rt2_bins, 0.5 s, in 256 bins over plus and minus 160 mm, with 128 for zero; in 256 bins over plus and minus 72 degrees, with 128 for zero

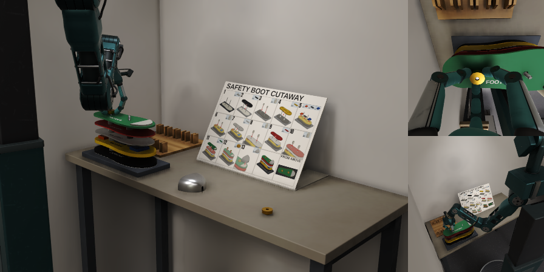R 327 405 237, 0 0 -100, -32 -95 0, 26, tips 0 -20 152, 20 11 152, -19 11 152. Base. Camera -418 -1321 662, 53 80 -27, 84 -55 0

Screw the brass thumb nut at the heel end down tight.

0 128 128 128 128 128 128 191 128 122 128 131 130 128 124 131 128 128 128 128
